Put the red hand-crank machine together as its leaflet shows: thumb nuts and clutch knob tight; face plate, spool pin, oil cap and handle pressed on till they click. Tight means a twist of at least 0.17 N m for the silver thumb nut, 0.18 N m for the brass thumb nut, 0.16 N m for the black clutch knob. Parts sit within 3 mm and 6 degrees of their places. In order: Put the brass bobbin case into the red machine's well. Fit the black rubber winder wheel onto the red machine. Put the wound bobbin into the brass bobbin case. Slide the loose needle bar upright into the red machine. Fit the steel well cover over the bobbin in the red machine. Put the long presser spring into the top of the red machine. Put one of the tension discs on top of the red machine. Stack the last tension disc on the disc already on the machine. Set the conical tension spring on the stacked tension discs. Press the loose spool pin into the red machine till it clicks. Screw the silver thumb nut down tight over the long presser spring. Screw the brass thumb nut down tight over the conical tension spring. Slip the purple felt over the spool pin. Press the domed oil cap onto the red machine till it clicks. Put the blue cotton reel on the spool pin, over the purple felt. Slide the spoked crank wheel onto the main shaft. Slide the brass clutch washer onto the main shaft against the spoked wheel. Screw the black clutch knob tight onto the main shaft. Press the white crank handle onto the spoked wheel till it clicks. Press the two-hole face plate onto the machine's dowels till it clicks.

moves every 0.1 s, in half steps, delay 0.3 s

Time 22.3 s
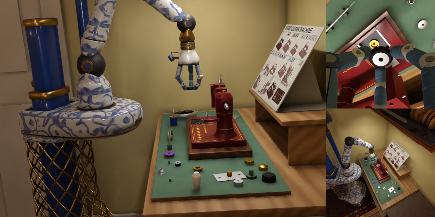C513 R523570640501600500595499532031t500476646i521512646m480511647e455461632

R517490391498516500500
R525496391498516500500
R532498393498514500500i493495497m508496497
R532500395498514500500
R532504395498514500500
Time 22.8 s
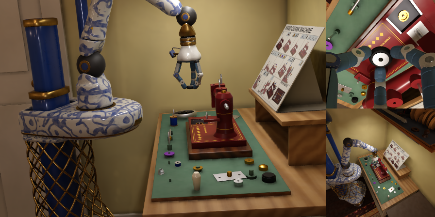C513 R522565611500600500598500518031t500476646i521512647m480511647e453461625

R529520405498514498500
R525538420498512498500
R516550453
R506550483
R500532500
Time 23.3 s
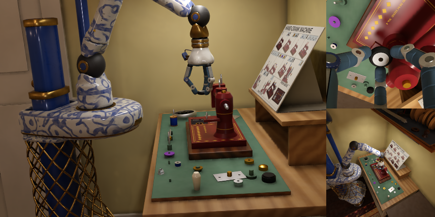C513 R530566583499600500600501505031t500476646i521512647m480511647e464467615

hold
hold
R500500500
hold
hold
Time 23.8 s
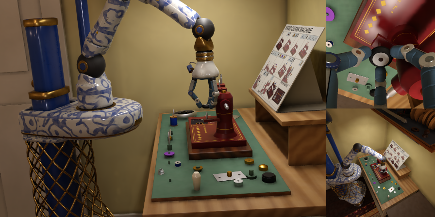C513 R532576577500600499600500502031t500476646i521512647m480511647e470472610

R498502500
R498506500
R498508498502500500500
R498510498
R498510498
R498510500
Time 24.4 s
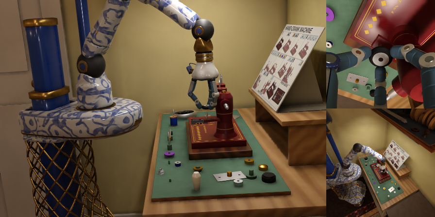C513 R532577577500600499600500502031t500476646i521512647m480511647e470472610

R500510500
R500510500
R500510500
R500510500
R500510500
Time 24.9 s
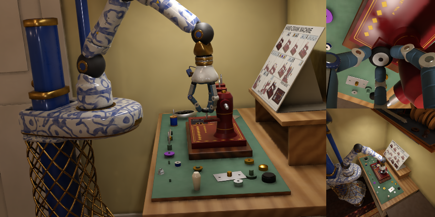C513 R532580577500600500600500502031t500476646i521512647m480511647e471472609

R500510500
R498510500
R498510500
R500510500
R500510500
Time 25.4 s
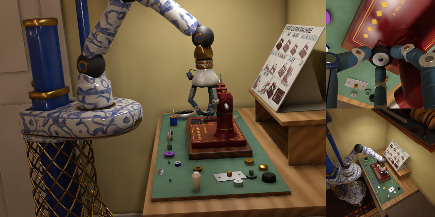C513 R532582577500600500600500502031t500476646i521512647m480511647e472473609

R500508500
hold
hold
hold
Rt500503499i496498499m504498499
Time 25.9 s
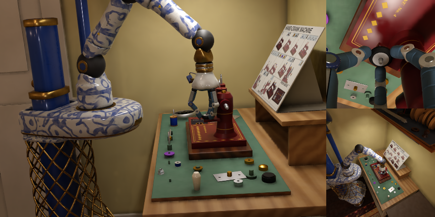C513 R532585577500600500600500502031t500476646i521512647m480511647e473474608

Rt500501500i499500500m501500500
Rt500499500i501500500m499500500
Rt500498500i502501500m499501500
Rt500498499m498501499
Rt500497500i502501500m498501500
Rt500497500i503502500m495503500
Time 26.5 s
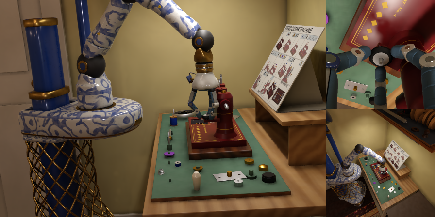C513 R532585577500600500600500502034t500475647i522513647m479512647e473474608

hold
hold
Rt500499500
hold
hold
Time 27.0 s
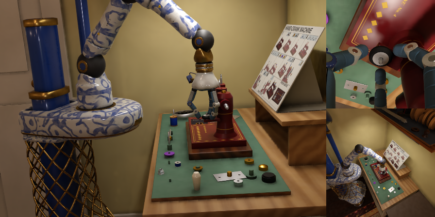C513 R532585577500600500600500502043t500471646i526515647m474515647e473474608

R500480498500500502500
R495460495
R479450477500494500500
R459454453500490500500
R445480435500488500500
R440512430500488500500
R440538430500490500500
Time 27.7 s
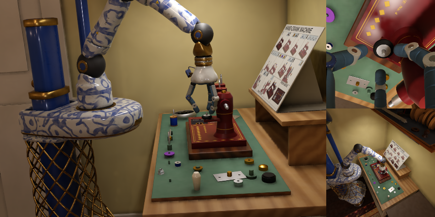C513 R531580576499600500600501503044t500471646i526515647m474515647e470472609

R443556435500490502500
R450568442500490502500
R454574446500490500500
R457578449498492500500
R462578457498492500500
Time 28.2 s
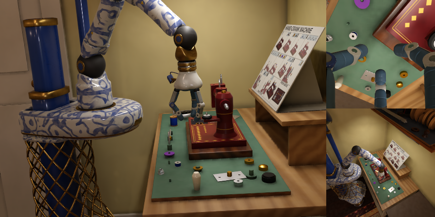C513 R515582558500600500599500514044t500471646i526515647m474515647e464472601

R474568469498494500500
R483550482
R493526493500498498500
R498508498
hold
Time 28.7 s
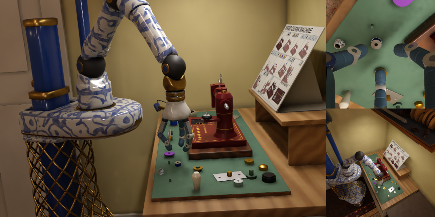C513 R504602546499600500598501522044t500471646i526515647m474515647e466481588

R500500500498500500500
R500500500
hold
R500500500t500502500i497498499m504498499
R500510500t500505500i495497499m505497499
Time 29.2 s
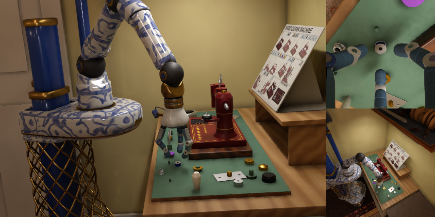C513 R503606545500600500597500523044t500471646i526515647m474515647e466483586

R498520500
R498526500t500503499i496498499m504498499
R498528502502500500500t500501500i499500500m501500500
R500528502t500502499i497499499m503498499
R500522500500500500500t500500501i500500501m500500501
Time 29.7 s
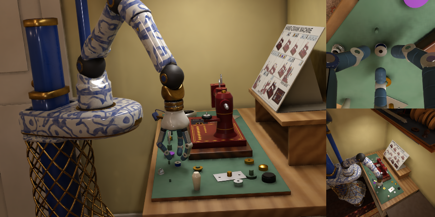C513 R503609545500600500597500523034t500475646i522512646m478512646e467484585

R500512500t500502499i497498499m503498499
Rt500499501i501500501m499501501
R500500500
Ri502501501
Rm498501500
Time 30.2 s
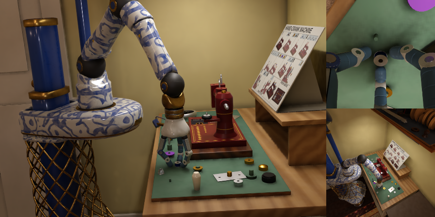C513 R503614545500600500597500523031t500476646i520512646m480511646e469488583

Rm498501500
hold
Rt500504500i496498500m504498500
Rt500505500m504498500
Rt500505500m504498500
Rt500505500i496497500m504498500
Rt500505500i496497500m504498500
Rt500506500i496497500m504497500
Rt500506500i495498500m504497500
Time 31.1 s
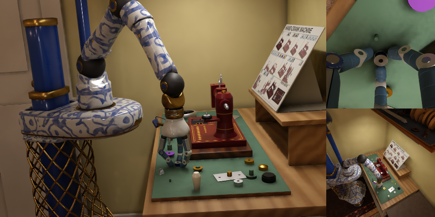C513 R503614545499600500597500523026t500479647i518510647m482511646e469488583

Rt500502499i498499499m501499499
Rt500505497i494497497m506497497
Rt500508495i490494494m510494494
Rt500510495i489494494m511494494
Rm511494494
